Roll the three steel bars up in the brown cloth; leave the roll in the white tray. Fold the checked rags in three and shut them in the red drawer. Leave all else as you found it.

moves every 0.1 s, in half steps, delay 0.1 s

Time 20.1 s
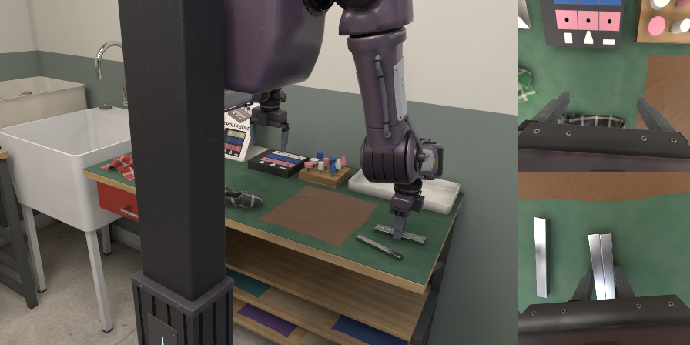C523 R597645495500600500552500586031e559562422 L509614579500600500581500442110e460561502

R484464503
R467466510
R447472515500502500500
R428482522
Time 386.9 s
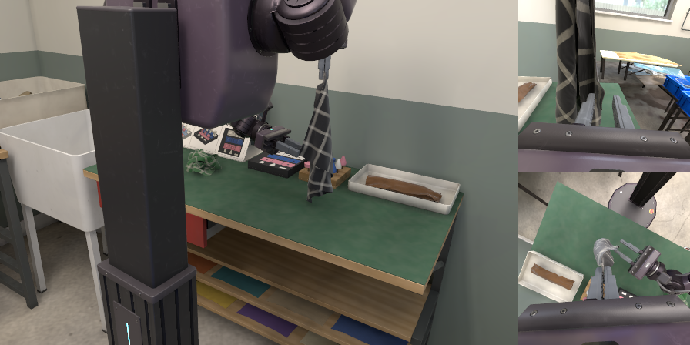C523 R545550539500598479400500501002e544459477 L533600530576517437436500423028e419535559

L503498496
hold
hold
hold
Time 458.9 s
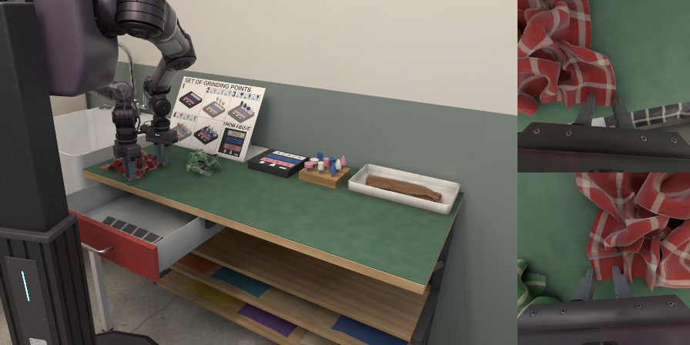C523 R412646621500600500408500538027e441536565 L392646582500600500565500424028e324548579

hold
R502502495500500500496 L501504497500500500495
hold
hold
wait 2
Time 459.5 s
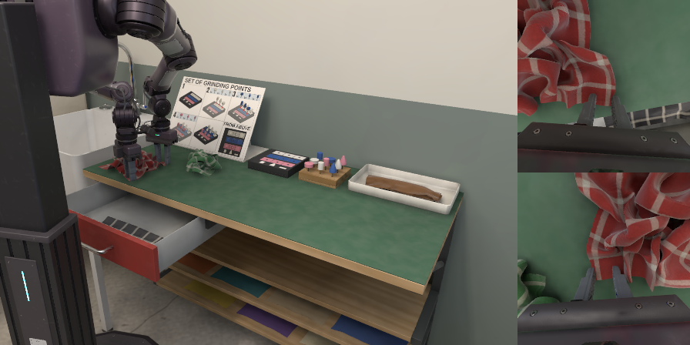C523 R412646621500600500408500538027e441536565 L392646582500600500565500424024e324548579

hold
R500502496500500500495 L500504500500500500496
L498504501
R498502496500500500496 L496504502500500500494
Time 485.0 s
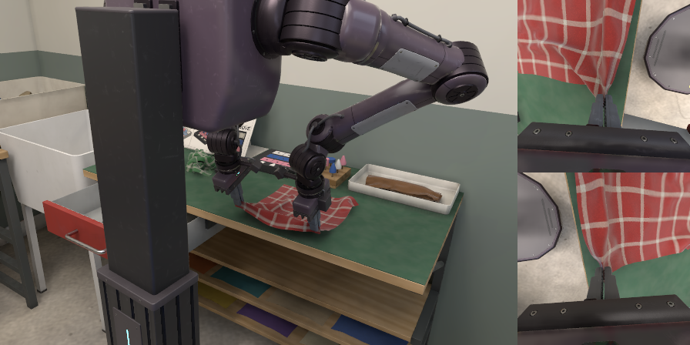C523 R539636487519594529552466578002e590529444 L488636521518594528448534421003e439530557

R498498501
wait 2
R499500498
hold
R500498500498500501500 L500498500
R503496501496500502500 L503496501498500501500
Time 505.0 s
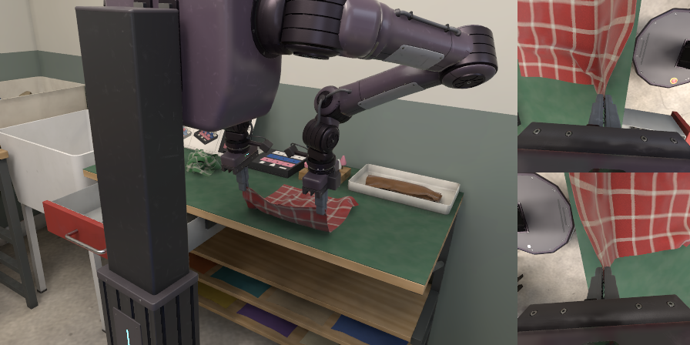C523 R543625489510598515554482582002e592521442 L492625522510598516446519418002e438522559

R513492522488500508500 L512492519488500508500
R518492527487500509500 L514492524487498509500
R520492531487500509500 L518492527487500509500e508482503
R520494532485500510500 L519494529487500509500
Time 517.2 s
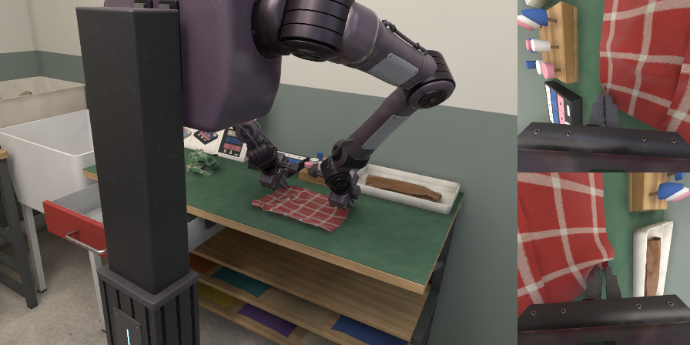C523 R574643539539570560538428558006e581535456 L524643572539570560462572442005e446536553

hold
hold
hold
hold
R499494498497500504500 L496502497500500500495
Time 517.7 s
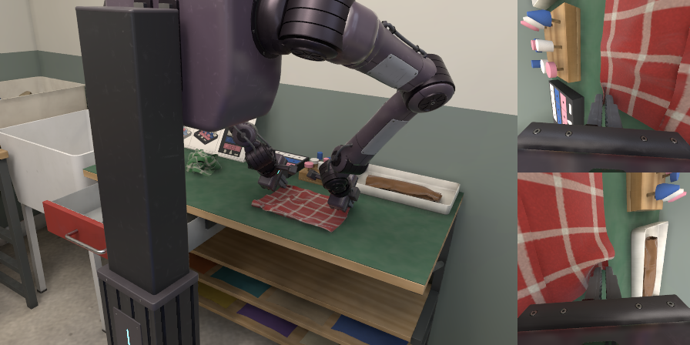C523 R574643539541568561537426557006e581536456 L524643572540568561463573443005e446536553

R499488498492500506506 L496504496
R502484504483500511500
R503482505477500516513
R505482506473500518500 L496502496493500504500
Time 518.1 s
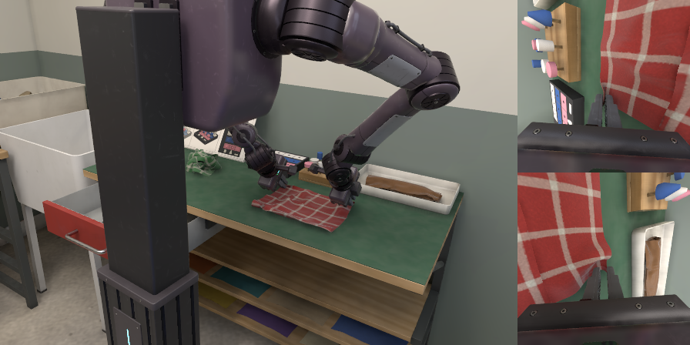C523 R574641539535577553543437564020e583534454 L524644571540567562463574444002e446536553

R504486507469500520507 L496498497488500508500
R504490509468500520500 L497496499488500508500
R504494507469500520500 L497494499491500504500
R504498503469500520500
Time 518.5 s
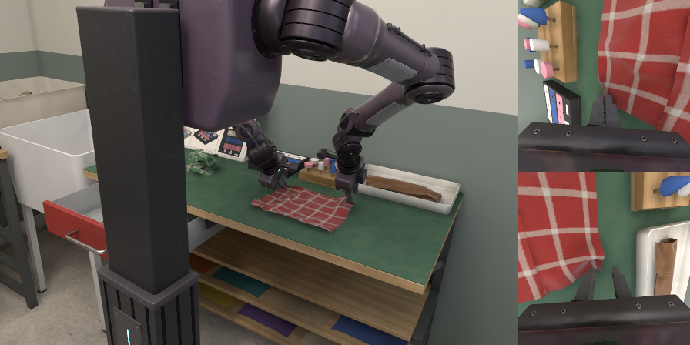C523 R575639541524590536550457575027e582532457 L523643571537573557460568439002e444536553

R502502499469500520500
R500504500469500520500
R499504498469500520500
R499504498477500516500
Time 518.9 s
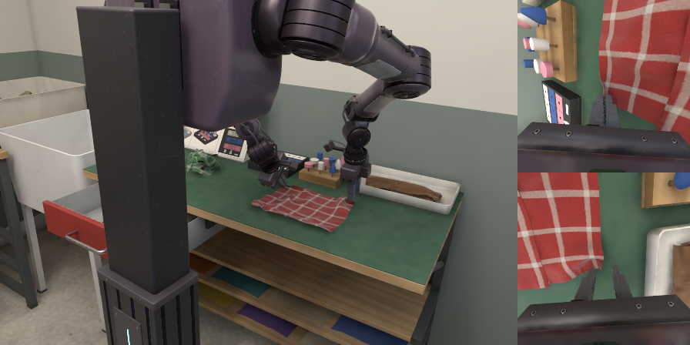C523 R576640542507599511555487583027e572533470 L523643571537574556460567438002e444535554

R496502497485500510500
R497498495491500504500
hold
hold
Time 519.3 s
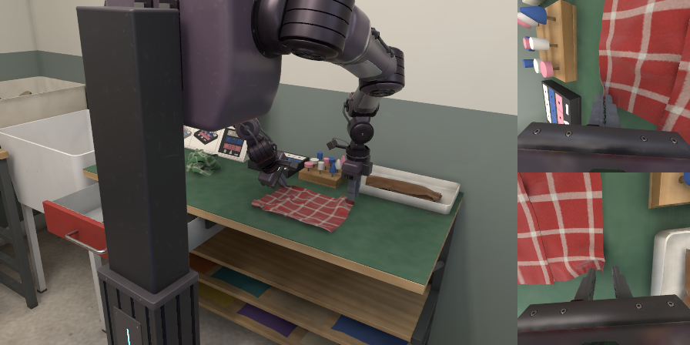C523 R576640542502600503555497583027e565534475 L523643571537574556460567438002e444535554

R500498496
hold
hold
L502498499
L504500498
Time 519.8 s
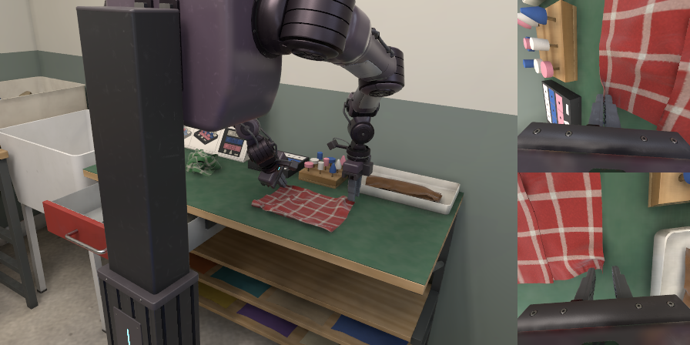C523 R576640542502600503555496583027e565534476 L523643571537574556460567438002e444535554

hold
hold
hold
R498504492496500502497
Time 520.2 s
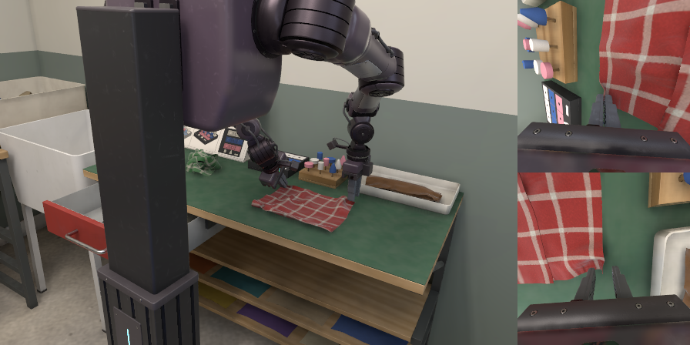C523 R576640542502600503555496583027e565534476 L524643571537574556460567438002e444536554

R496508488494500505500
R495510489
R498512492
R499514494
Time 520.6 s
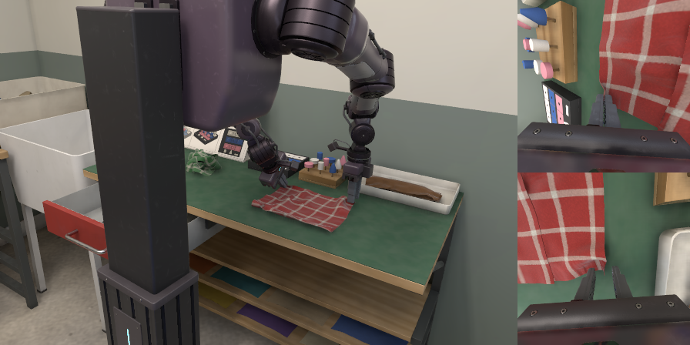C523 R576642541500600500555500583027e560535478 L524643571537574556460567438002e444536554

R499510494
R497506495
R496502493
hold
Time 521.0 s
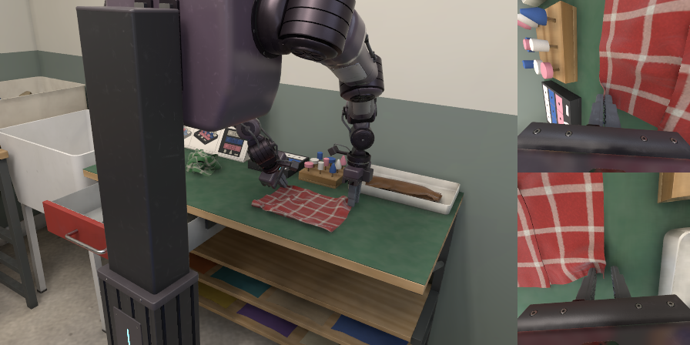C523 R576645542500600500555500584024e554538480 L524643571537574556460567438002e444536554

R498498492 L499498498
hold
R498496492500500500494
Re505498497
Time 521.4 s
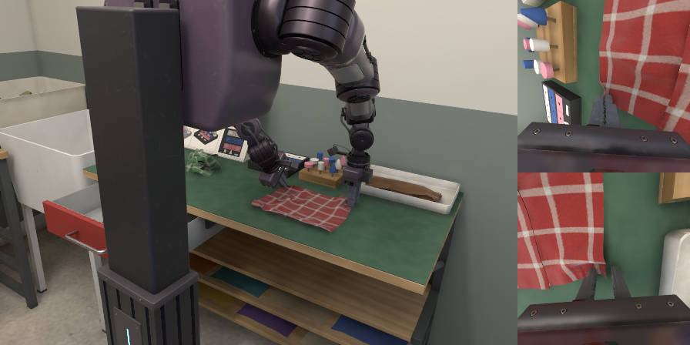C523 R576646542500600500555500584024e553539481 L524643571537574556460567438002e444536554

hold
hold
hold
hold
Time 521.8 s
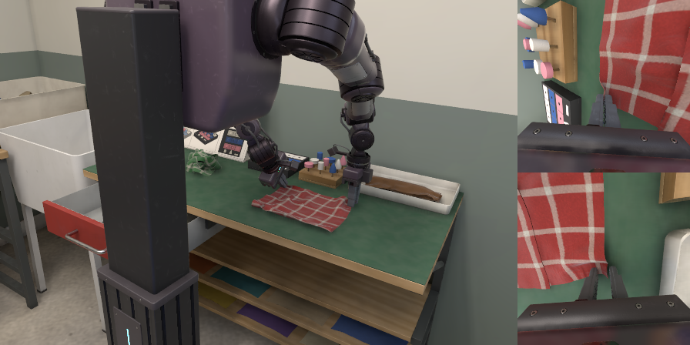C523 R576646542499600500555500584018e555538480 L524643571537574556460567438002e444536554

R498498492501500497494
hold
R496498493500500500500
hold
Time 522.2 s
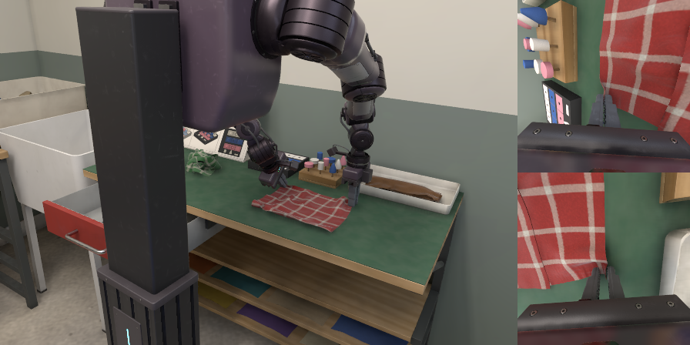C523 R576646541500600500555500584012e556538480 L524643571537574556460567438002e444536554

hold
hold
R499496494500500500496
hold
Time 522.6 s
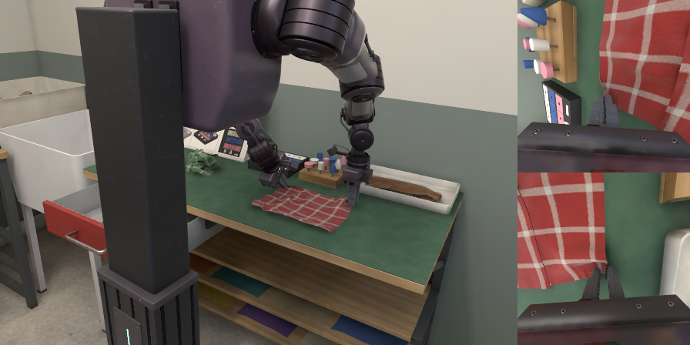C523 R576646541500600500555500583012e555538480 L524643571537574556460567438002e444536554

R496498493502500499496
hold
R496498493501500502504
R499498494500500500500
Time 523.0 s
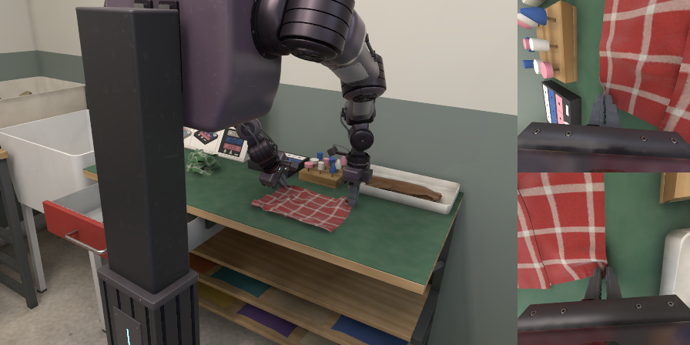C523 R576646541500600500555500584006e555538480 L524643571537574556460567438002e444536554

R497496495500500500490
hold
R498498492
hold
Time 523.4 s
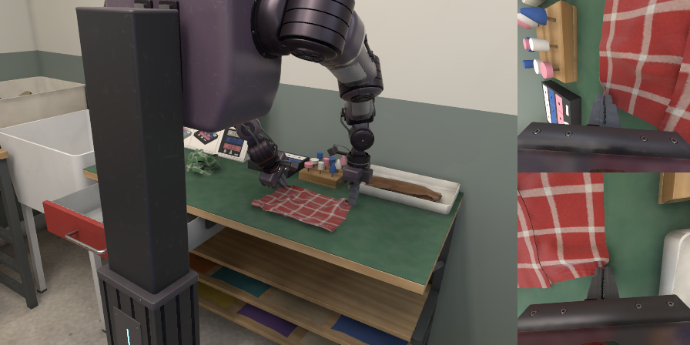C523 R576646542500600500555500584002e555538480 L524643571537574556460567438002e444536554

hold
hold
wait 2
R497496490501500497500 L499496498499500503500
R496492488503500496500 L499492498497500504500
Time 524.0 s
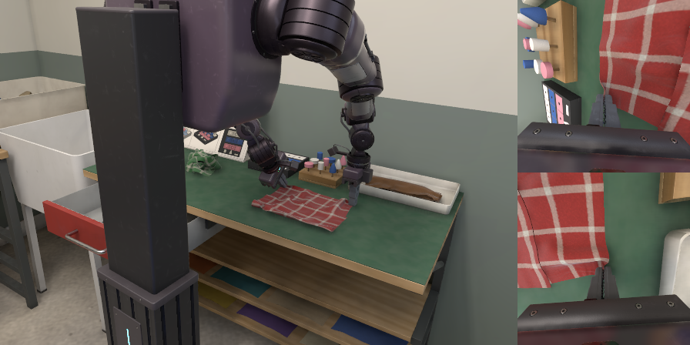C523 R576646542500600500555500584002e555538480 L524643571537574556459567438002e444536554

R496486488505500497500 L500486496496500502500
R497476490507500496500 L499482494495500503500
R496472487511500495500 L496480493494500505500
R494468483512500492500 L496476493492500506500
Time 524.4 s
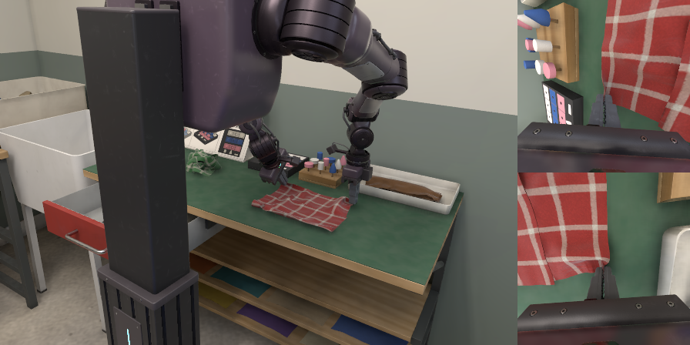C523 R575642540504600506555493583002e570534471 L524640571535577553457563435002e442534555

R492464479515500490500 L494470487490500507500
R489462477517500489500 L490468485490500507500
R486460471517500489500 L488468481492500506500
R481462467517498489500 L486468476491500504500
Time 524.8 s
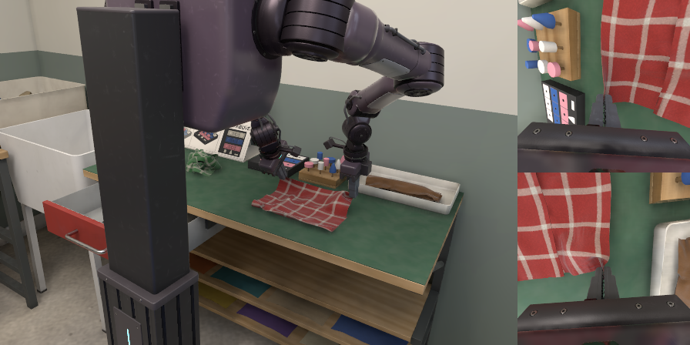C523 R574634535512598517554479581002e582529459 L522633568531583547454556431002e438531556

R480468463517498489500 L483470470493500504500
R478474460515500490500 L479474466494500505500e493490504
R475478459515500490500 L475480463e495490503
R475482459515500490500 L474484461496500502500
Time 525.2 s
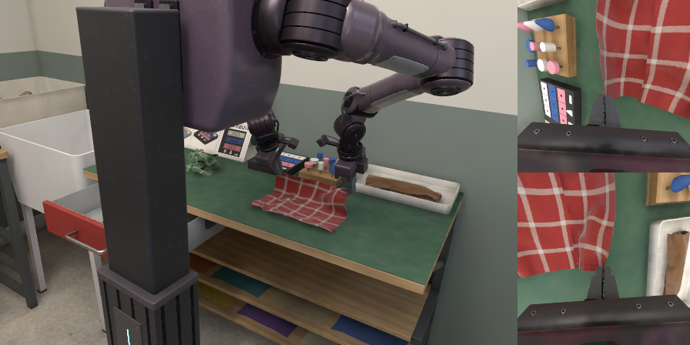C523 R569627527520593530551465578002e589527448 L518628561529586543453552429002e435529557

R474492457513500491500 L473492460
R474498457512500492500 L473498458500500500500
R473508460512500492500 L473506458502500499500
R473516460512500492500 L473514460504500498500
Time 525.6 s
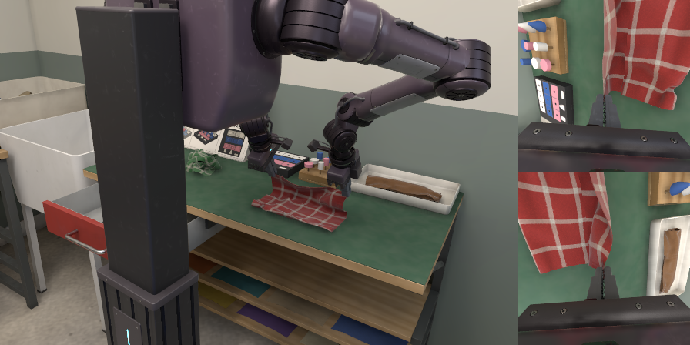C523 R564627518525589537549455575002e591527441 L513627553528586543453551428002e432530557

R473518460512500492500 L474520461505500497500
R475518463512498492500 L475522463505500497500e504508498
R479522466511498495500 L477522467504500496500e509506496
R481524471511500495500 L481522471506500495500e514504497
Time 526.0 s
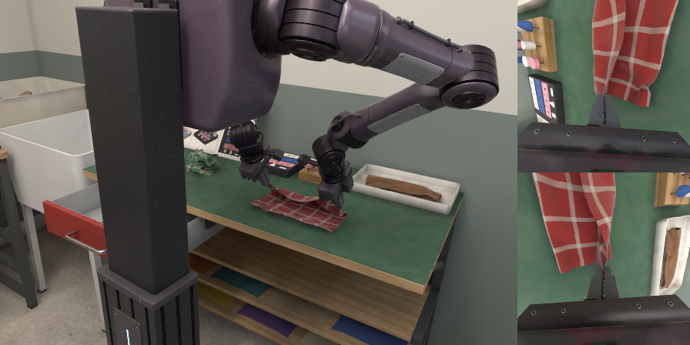C523 R558632509530584546546445570002e592530435 L507632544531583546454555431002e432533556

R483524475510500493500 L482524473508500494500
R484524477510500493500e494510514 L484524477508500494500
R486522480511500495500e491518509 L486522480508500494500
R487518482509500496500e490520507 L488518481509500496500
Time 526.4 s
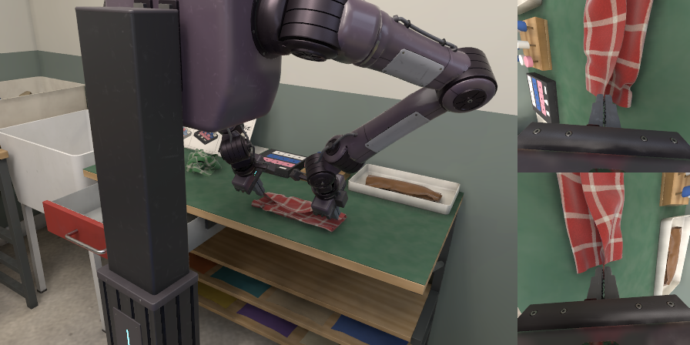C523 R555637505533579551543439567002e591531437 L504637539534579551457561434002e435533556

R491514487505500497500e492516506 L491514487505500497500
R496508491504500498500e496510504 L494510492504500498500
Re497508499 L496504497
hold
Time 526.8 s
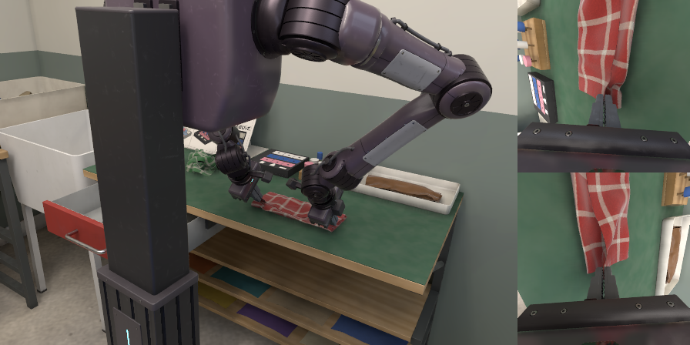C523 R554640502535577554542436564002e589534439 L502640537535576554458565436002e441534555

hold
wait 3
R496500502
hold
hold
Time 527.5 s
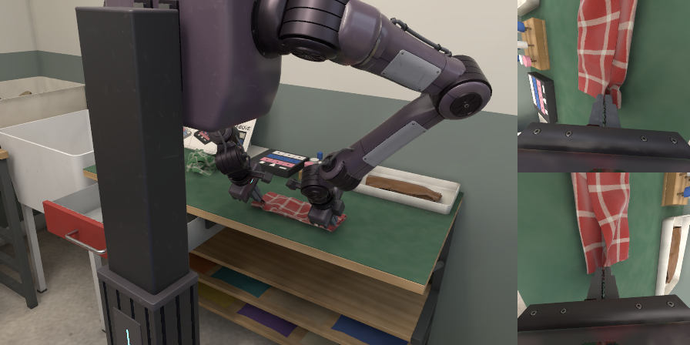C523 R554640503535577554542436564002e589535438 L502640537535576554458564436002e442534555

hold
L496498497
R498498496e500506491
R499496494e500508487 L496496496
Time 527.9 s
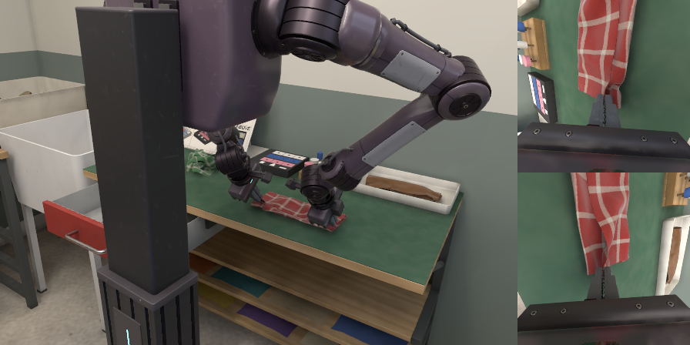C523 R554640503535577554542436564002e589535438 L502640537535577554458564436002e442534555

R500494491e501506484 L495494494
R497494490502500499500e500506487 L493496495
R496496488e499506489 L492498493
R496498488e499506489 L494498492
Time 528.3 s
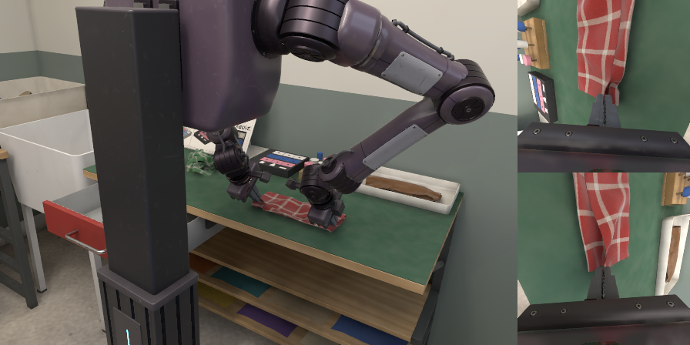C523 R554639501535577554542436564002e589536435 L501639536535576554458564436002e441533555

R496500491e499508489 L494498492
R496500493e499508489 L495500494
R497498495e499508489 L496500496
hold
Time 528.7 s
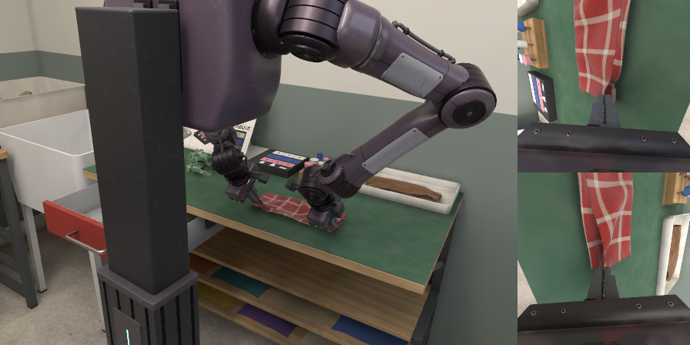C523 R553639499535577554542436564002e589537433 L500639534535576554458564436002e441534555

hold
hold
hold
hold
L497498499
hold
hold
L497500499
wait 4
R499498498500500500510e497508490 L497498499500500500510
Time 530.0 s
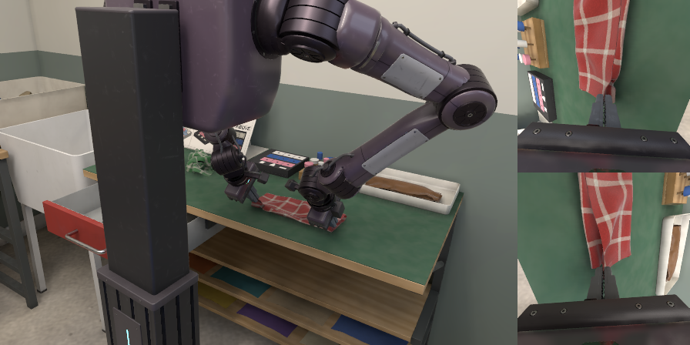C523 R553639499535577554542436564002e589538432 L500639534535576554458564436002e441534555

R496498497500500500507e497510484 L497496499500500500507
R496496497500500500513e497508486 L498496496500500500513
R498496496e498506487 L498496496
R498496496500500500510e498508487 L496496497500500500514
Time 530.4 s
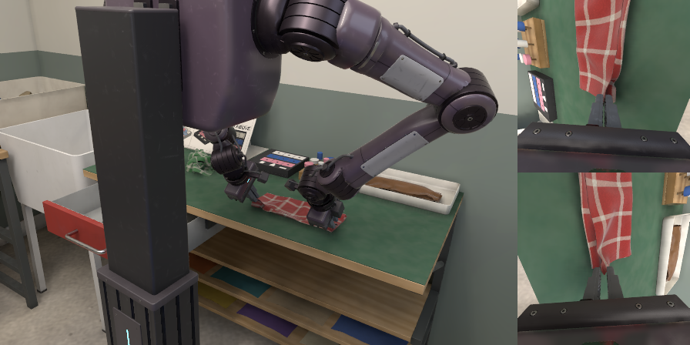C523 R553639499535577554542436564011e589539430 L500639534535577554458564436008e441533555

R498494496 L496494497
R496494496500500500504 L496494497500500500503
R492494493 L494494492
R489492487498500501500 L491494487498500501500
